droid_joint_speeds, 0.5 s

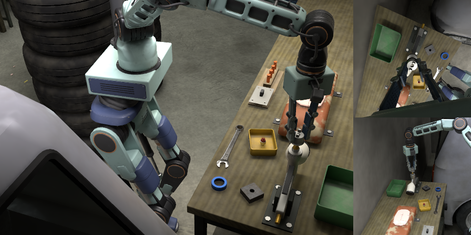R joints 57 51 54 72 -41 76 -122, 559 -275 230, 0 -1 -100, -88 -47 0, 28. Torso joints 403. Base. Camera 496 -1119 899, -23 76 -61, 96 26 -4

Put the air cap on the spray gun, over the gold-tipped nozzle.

[0.00, 0.03, -0.02, 0.03, -0.02, -0.05, 0.01, 1.00, 0.000, 0.000, 0.000, 0.000]
